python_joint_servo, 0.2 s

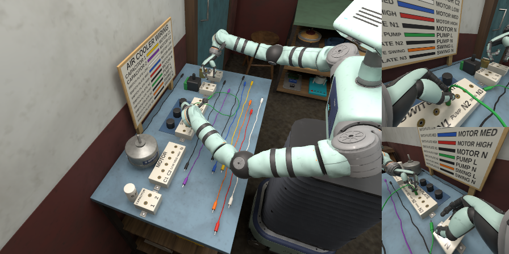R joints 66 43 -15 45 120 -105 27, 631 -270 872, -43 52 -74, 88 41 -23, 13, tips 10 21 104, 17 57 106, 6 36 62. L joints 68 20 -41 58 91 -47 37, 648 -57 829, -20 -70 -68, -96 29 -1, 0, tips 15 -32 105, 14 -45 106, 5 -38 52. Torso joints 179. Base. Camera 362 707 1581, 25 -63 -74, -94 -35 -2
right.servo_j([1.147, 0.745, -0.268, 0.783, 2.091, -1.837, 0.464])
right.gripper.move(0.013)
right.move_thumb(0.010, 0.021, 0.104)
right.move_index(0.017, 0.057, 0.106)
right.move_middle(0.006, 0.036, 0.062)
left.servo_j([1.178, 0.358, -0.721, 1.018, 1.589, -0.827, 0.650])
left.gripper.move(0.000)
left.move_thumb(0.015, -0.032, 0.105)
left.move_index(0.014, -0.045, 0.106)
left.move_middle(0.005, -0.038, 0.052)
torso.move(0.179)
base.move(0.000, 0.000, 0.000)

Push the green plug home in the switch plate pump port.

right.servo_j([1.130, 0.758, -0.244, 0.841, 2.131, -1.893, 0.372])
right.gripper.move(0.017)
right.move_thumb(0.010, 0.018, 0.104)
right.move_index(0.015, 0.060, 0.106)
right.move_middle(0.006, 0.036, 0.063)
left.servo_j([1.173, 0.347, -0.728, 0.996, 1.586, -0.828, 0.636])
left.move_thumb(0.014, -0.047, 0.100)
left.move_index(0.016, -0.032, 0.101)
torso.move(0.178)
